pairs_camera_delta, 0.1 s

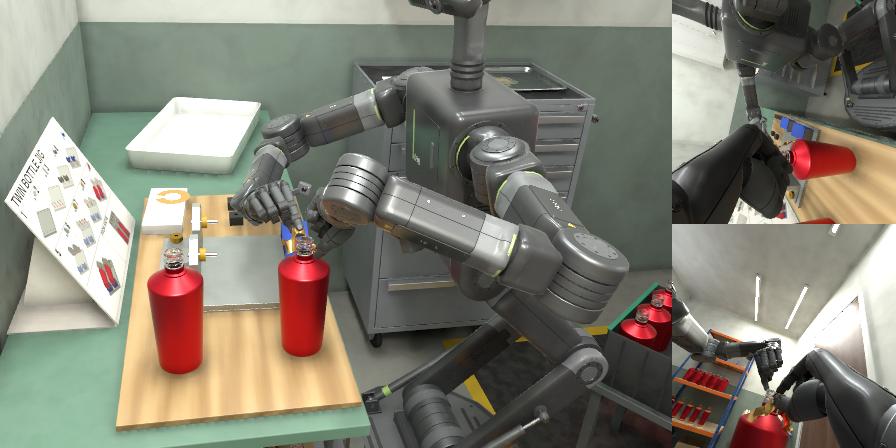R -66 5 1150, 44 64 -63, -1 -70 -72, 0, tips 15 39 124, 16 52 125, 7 44 72, -10 41 64, -21 40 57. L -27 43 1043, -50 65 57, -32 47 -82, 0, tips 21 -44 80, 18 -48 125, 6 -43 74, -10 -40 66, -22 -38 60. Base. Camera 762, 5 -89 -46

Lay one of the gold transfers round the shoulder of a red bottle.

R: position x=-3 y=+3 z=-4 rotation rx=-1.1 ry=-3.3 rz=+0.7 thumb thumb_x=+0 thumb_y=+1 thumb_z=+0 index index_x=+0 index_y=-1 index_z=+0 middle middle_x=+0 middle_y=+0 middle_z=-1 ring ring_x=+0 ring_y=+0 ring_z=+0 little little_x=+0 little_y=+0 little_z=+0 | L: position x=+0 y=+0 z=+0 rotation rx=-0.1 ry=-0.1 rz=+0.1 thumb thumb_x=+1 thumb_y=-1 thumb_z=+0 index index_x=-1 index_y=+0 index_z=+0 middle middle_x=+0 middle_y=+0 middle_z=+0 ring ring_x=+0 ring_y=+0 ring_z=+1 little little_x=+0 little_y=+0 little_z=+0 | base forward=+0 left=+0 turn_left=+0.0
